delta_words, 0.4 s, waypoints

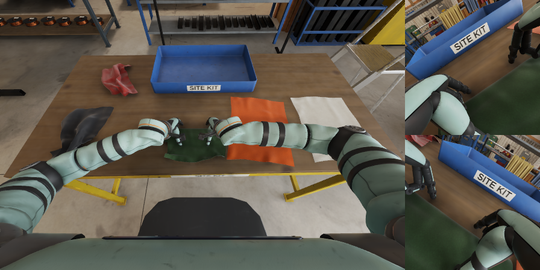R 22 545 339, -28 96 0, -1 0 100, 60, tips 13 -10 103, 13 88 104, 5 37 63. L -89 546 337, 27 96 1, 1 1 -100, 60, tips 13 10 103, 13 -88 104, 5 -37 63. Base. Head 0 55. Camera 556, 0 86 52, 100 0 0

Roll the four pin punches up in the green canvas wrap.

R near 4 tipaway 0 close 34t500514493i500487493m500500500 L down 1 near 4 tipaway 0 close 19t499486494i500513493m500501501 B500500500
